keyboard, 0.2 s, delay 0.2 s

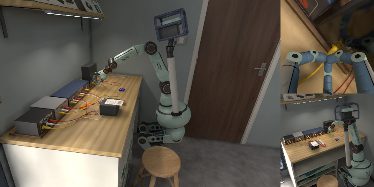R -368 527 1422, -61 78 10, -24 -30 92, 0, tips 0 -9 133, 5 3 130, -7 6 134. Base. Camera 569, 3 39 92, 100 -7 0

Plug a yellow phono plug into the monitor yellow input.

> z33 thumb 0 -4 0 index 3 2 1 middle -5 2 1
